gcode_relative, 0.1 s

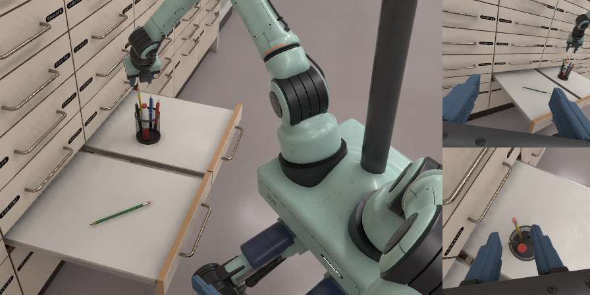R 86 -695 629, -14 -57 -81, -99 15 6, 41. L 336 76 683, 20 -98 -7, -98 -20 -1, 94. Camera 506 441 1306, -43 -67 -61, -86 50 7

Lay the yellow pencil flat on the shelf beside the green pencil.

T1 G91 G1 X-0.7 Y-3.0 Z-8.8 A0.0 B0.0 C0.0 S37.5
